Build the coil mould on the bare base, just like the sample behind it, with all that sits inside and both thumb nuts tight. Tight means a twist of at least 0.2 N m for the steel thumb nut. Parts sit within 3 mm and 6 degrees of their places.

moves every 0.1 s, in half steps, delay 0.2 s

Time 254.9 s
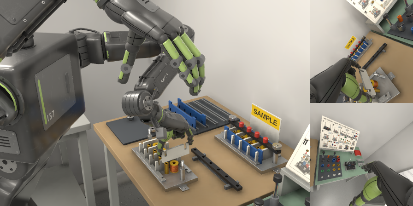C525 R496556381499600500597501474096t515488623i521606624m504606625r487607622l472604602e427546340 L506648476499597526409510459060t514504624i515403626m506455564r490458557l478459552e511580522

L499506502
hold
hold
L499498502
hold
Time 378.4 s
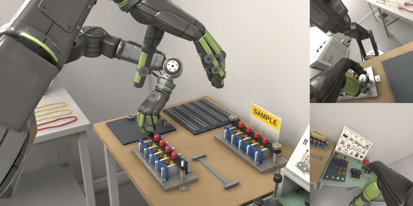C525 R503556381499600500599501510096t515488623i521606624m504606625r487607622l472604602e453545318 L486656521501600501572499570019t515471624i525436625m506436625r490457556l478458551e437586548

L498498499500416500500t500505500i499495500m500494500r500502504l501502503
L496498502498396499500t500503500i499497500m500497500r500501503l501503504
L495496501497394501500r500501506l500501503e411494536
L496496500499392502500r500501505l500501502
L498496499500394500500r500500504l500500502
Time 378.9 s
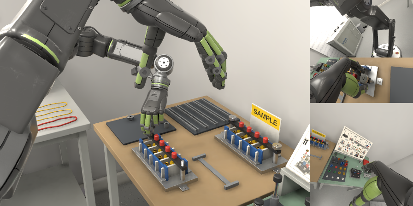C525 R504556381499600500599501510096t515488623i521606624m504606625r487607622l472604602e453545318 L487656521501600502526498596033t515477624i524429625m506429625r490458559l478460554e426586554

L498496499498406499500r500500502
L497498498498414499500r500500502l501500502
L497500498500422500500
L497498498500430500500l500500502
L498498496500434500500r500501501l500500502
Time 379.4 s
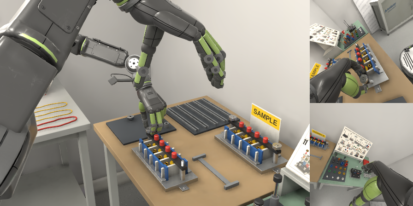C525 R503556381499600500599501510096t515488623i521606624m504606625r487607622l472604602e453546318 L486656521500600501438499579033t515477624i524429625m507429625r490459564l478460557e405585559

L498498496500438500500
L498498499500438500500
L498498499500436500500
L498498499501436498500
L500498500501432498500
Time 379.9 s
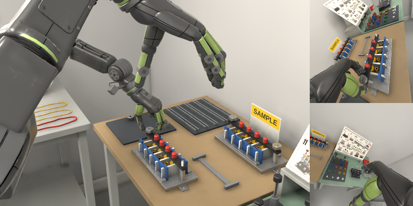C525 R503556381499600500599501510096t515488623i521606624m504606625r487607622l472604602e453546318 L486656521499600501406499534033t515477624i524429625m507429625r490460566l478461559e398585560

L500498500500420500500
L501498498500412500500
L498498499500402500500e591506484
L498498499502396501500
L498498499502394501500
